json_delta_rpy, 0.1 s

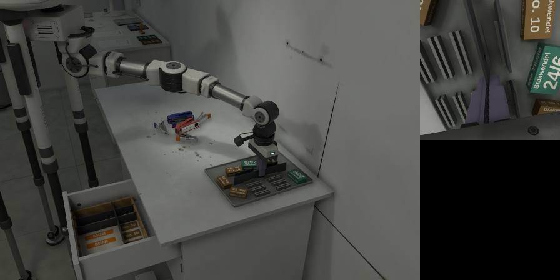R 912 -224 179, 0 1 -100, -51 86 1, 2. Base. Camera 844 -1331 942, -8 86 -50, 100 9 0

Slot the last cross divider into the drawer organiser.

{"arm": {"position": {"x": -2.2, "y": -0.6, "z": 20.4}, "grip": 0.00}}
